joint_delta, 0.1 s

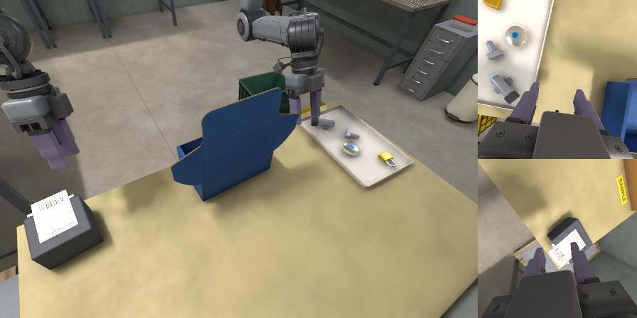R joints 65 29 -57 68 -78 -34 22, 657 -208 176, 33 8 -94, 94 2 34, 44. L joints 8 5 17 104 -42 -89 46, 524 360 108, 37 14 -92, 36 -93 0, 60. Torso joints 488. Base. Camera 1028 58 555, -63 14 -76, 17 98 4

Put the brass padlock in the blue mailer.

L545517552430483524441500 B500500500
